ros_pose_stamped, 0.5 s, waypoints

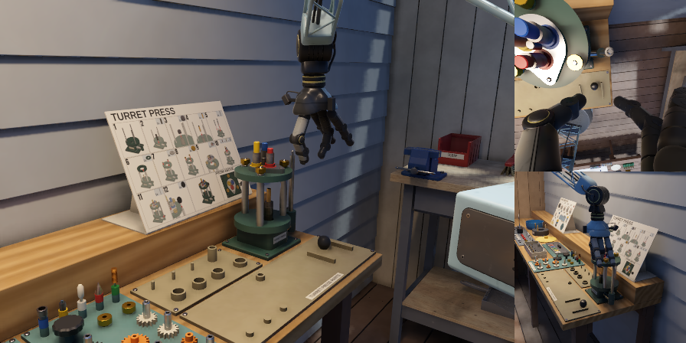R 858 -97 253, 2 -6 -100, 26 -96 7, 48, tips 0 -37 176, 30 122 159, 0 34 178, -30 125 157. Camera -99 604 488, 85 -47 -24, -48 -88 2
pose: {position: {x: 0.8576, y: -0.0969, z: 0.2531}, orientation: {x: 0.991, y: 0.133, z: 0.007, w: 0.033}}
gripper: {position: 0.0479}
thumb: {thumb_x: 0.0000, thumb_y: -0.0369, thumb_z: 0.1756}
index: {index_x: 0.0303, index_y: 0.1223, index_z: 0.1591}
middle: {middle_x: 0.0000, middle_y: 0.0342, middle_z: 0.1778}
ring: {ring_x: -0.0303, ring_y: 0.1249, ring_z: 0.1566}

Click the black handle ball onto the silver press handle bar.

pose: {position: {x: 0.8208, y: -0.1015, z: 0.2148}, orientation: {x: 0.965, y: -0.262, z: -0.004, w: 0.027}}
gripper: {position: 0.0480}
thumb: {thumb_x: 0.0000, thumb_y: -0.0366, thumb_z: 0.1755}
index: {index_x: 0.0303, index_y: 0.1252, index_z: 0.1562}
middle: {middle_x: 0.0000, middle_y: 0.0344, middle_z: 0.1778}
ring: {ring_x: -0.0303, ring_y: 0.1249, ring_z: 0.1567}
